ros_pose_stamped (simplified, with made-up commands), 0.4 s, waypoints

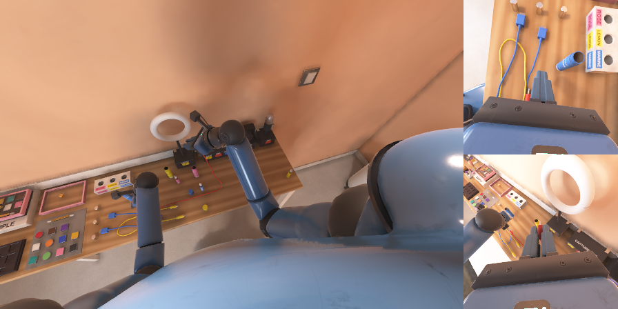R 511 15 1118, 48 60 -64, 78 -62 0, 10. L 453 321 867, 5 56 -83, 100 -9 0, 0. Base. Camera 96 -21 1656, 51 -16 -85, -30 -95 0
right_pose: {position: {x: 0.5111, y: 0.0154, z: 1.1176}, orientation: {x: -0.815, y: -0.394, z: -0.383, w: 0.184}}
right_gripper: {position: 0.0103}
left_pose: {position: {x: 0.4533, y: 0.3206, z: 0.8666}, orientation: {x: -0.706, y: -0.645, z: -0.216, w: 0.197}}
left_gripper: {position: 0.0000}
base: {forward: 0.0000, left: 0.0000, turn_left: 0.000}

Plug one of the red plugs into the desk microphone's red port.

right_pose: {position: {x: 0.5112, y: 0.0156, z: 1.1174}, orientation: {x: -0.815, y: -0.394, z: -0.383, w: 0.184}}
right_gripper: {position: 0.0002}
left_pose: {position: {x: 0.4513, y: 0.3199, z: 0.8275}, orientation: {x: -0.706, y: -0.645, z: -0.215, w: 0.198}}
base: {forward: 0.0001, left: -0.0001, turn_left: 0.000}
